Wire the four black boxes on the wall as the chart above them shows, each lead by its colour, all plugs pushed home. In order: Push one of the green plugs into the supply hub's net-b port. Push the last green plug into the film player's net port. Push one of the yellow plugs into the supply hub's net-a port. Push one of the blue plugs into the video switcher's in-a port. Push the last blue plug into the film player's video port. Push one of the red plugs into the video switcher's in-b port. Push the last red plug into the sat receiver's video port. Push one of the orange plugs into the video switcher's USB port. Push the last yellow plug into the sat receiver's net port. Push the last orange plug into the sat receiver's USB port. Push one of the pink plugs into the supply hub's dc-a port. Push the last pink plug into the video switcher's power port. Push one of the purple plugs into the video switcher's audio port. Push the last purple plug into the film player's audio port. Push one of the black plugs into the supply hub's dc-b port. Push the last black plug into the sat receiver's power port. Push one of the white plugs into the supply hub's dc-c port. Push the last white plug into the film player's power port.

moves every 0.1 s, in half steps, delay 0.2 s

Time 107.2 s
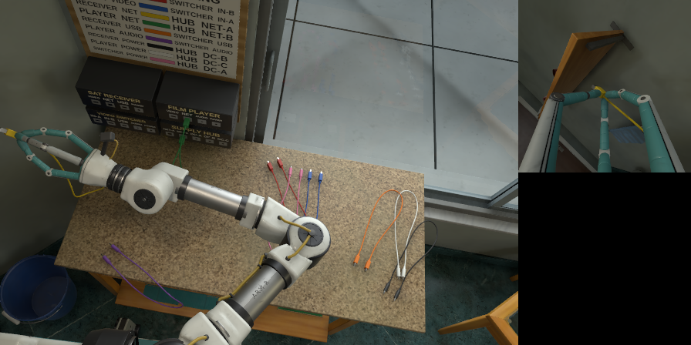C564 R392707367407485534498593537008t500485699i507504700m492504700e543733322

R504464455533516506500
R520484478530522500500
R534502498531528496500
R543510509529532492500
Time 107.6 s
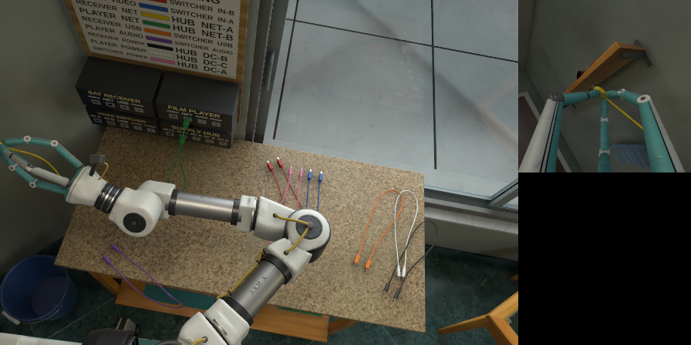C564 R391697356411471535494583555008t500485699i507504700m492504700e543725324

R546516515529534492500
R546518515528536490500
R545518516528536490500
R546518518528536490500
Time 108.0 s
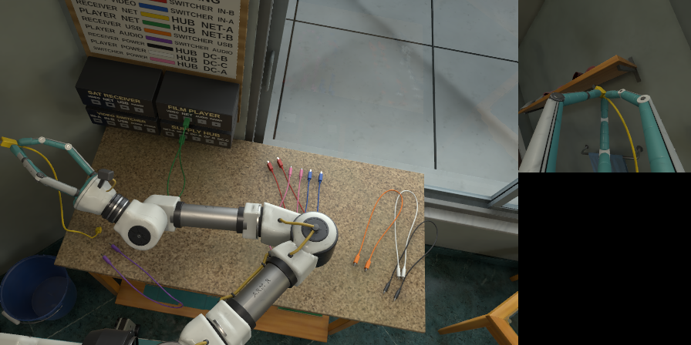C564 R398698358417466545508572569008t500485699i507504700m492504700e546723320

R549520520528536493500
R551520522524536497500
R558522526519536503500
R564524528513538512500e509540487
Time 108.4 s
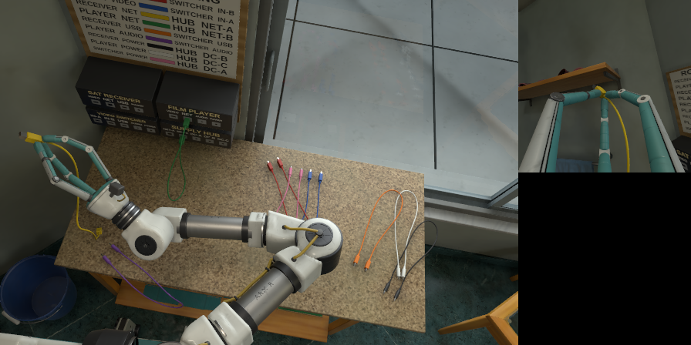C564 R408701362427461556528558576008t500485699i507504700m492504700e549724317

R571526532509538517500
R575524533507538522500
R577524535505540524500
R578524536506540527500
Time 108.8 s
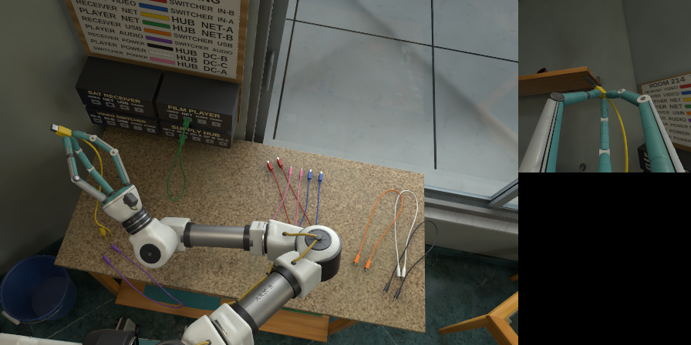C564 R421705368443452567542553574008t500485699i507504700m492504700e550731315

R577524537504540525500e489548501
R577526537498538526500e486542501
R573530539493536526500
R566534538487534526500
